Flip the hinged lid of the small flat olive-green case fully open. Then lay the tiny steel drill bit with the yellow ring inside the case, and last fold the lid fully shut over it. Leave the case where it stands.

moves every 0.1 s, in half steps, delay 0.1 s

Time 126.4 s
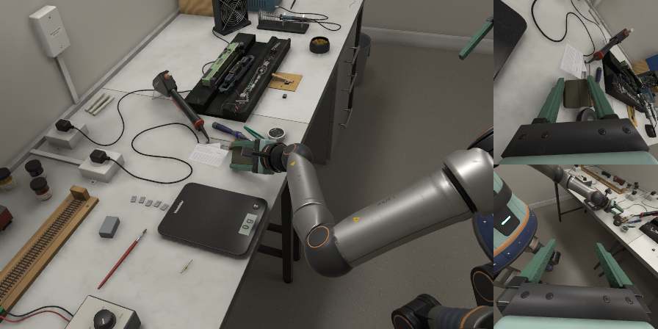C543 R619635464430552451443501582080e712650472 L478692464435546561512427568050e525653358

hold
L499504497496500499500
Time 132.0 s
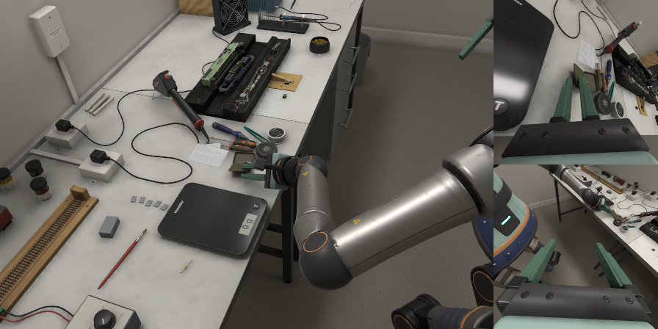C543 R619635464430552451443501582080e712650472 L485694450436551558513433573013e522644347

L503494507
hold
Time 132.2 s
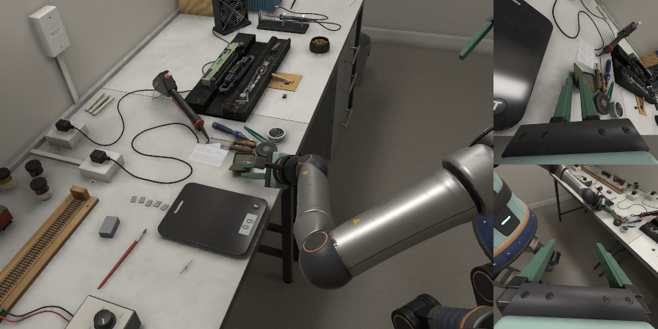C543 R619635464430552451443501582080e712650472 L485693451436551558513433573013e522644348

hold
hold
L505494496
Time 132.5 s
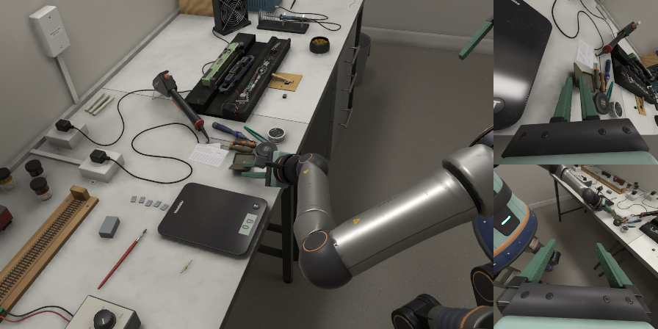C543 R619635464430552451443501582080e712650472 L485693451436551558513433573013e522644348

L512488489
L521484480
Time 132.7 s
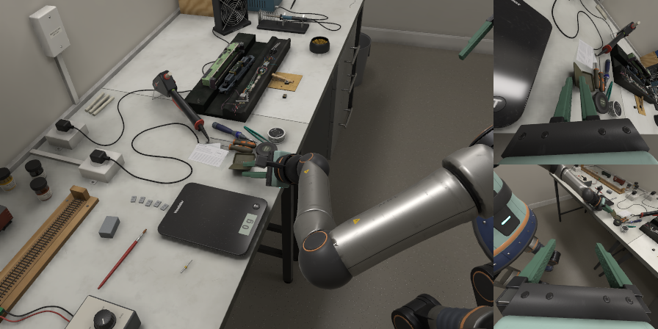C543 R619635464430552451443501582080e712650472 L487692450436551558513433573013e522643347

L521480473498498499516
L505482460492490494500
